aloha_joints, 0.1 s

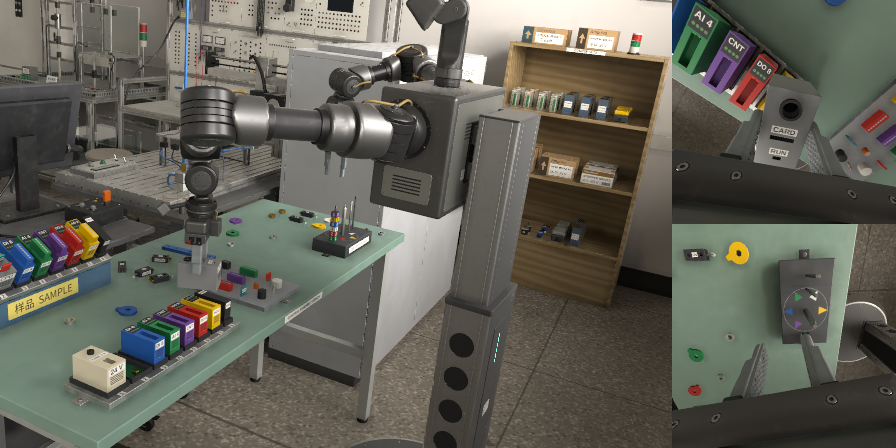R joints 110 42 -119 108 -71 9 50, 504 -321 242, 0 0 -100, -97 -24 0, 39. L joints 103 60 -123 116 -67 -4 -8, 427 414 162, 0 0 -100, 48 -88 1, 48. Torso joints 805. Base. Camera -517 1531 761, 45 -84 -31, -86 -50 9
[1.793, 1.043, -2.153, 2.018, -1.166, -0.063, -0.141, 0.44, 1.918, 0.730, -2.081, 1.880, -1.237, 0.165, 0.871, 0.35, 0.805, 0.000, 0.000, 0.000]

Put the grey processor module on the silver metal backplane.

[1.822, 1.179, -2.166, 1.910, -1.199, -0.033, -0.499, 0.35, 1.918, 0.730, -2.081, 1.879, -1.237, 0.165, 0.870, 0.35, 0.805, 0.000, 0.000, 0.000]
